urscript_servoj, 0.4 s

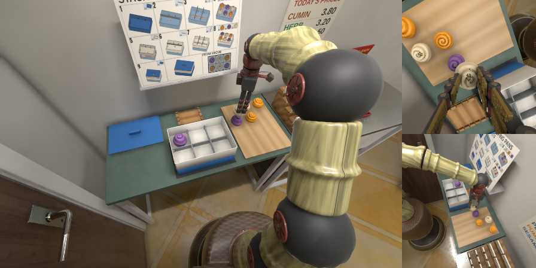R joints 2 12 22 82 0 67 -83, 616 -21 180, -6 0 -100, -98 16 6, 36. Torso joints 60. Base. Camera 50 189 771, 57 -2 -82, -3 -100 0
servoj([0.0367, 0.2120, 0.3795, 1.4284, -0.0001, 1.1738, -1.4420])
rq_move(186)
set_torso([0.060])
set_base([0.000, 0.000, 0.0000])

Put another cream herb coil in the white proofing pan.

servoj([-0.1343, 0.1010, 0.4017, 1.5373, 0.0316, 1.1514, -1.0895])
rq_move(189)
set_base([0.000, 0.000, 0.0002])
